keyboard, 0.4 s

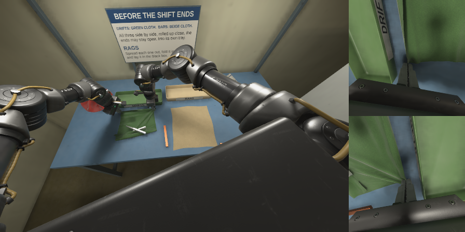R -145 645 480, 0 100 0, -10 0 99, 2. L -376 646 455, -2 97 26, -25 24 -94, 1. Base. Head -23 57. Camera 670, 0 84 54, 100 0 0

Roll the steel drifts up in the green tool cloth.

R> f3 w7 z15 L> a1 f3 w3 z16
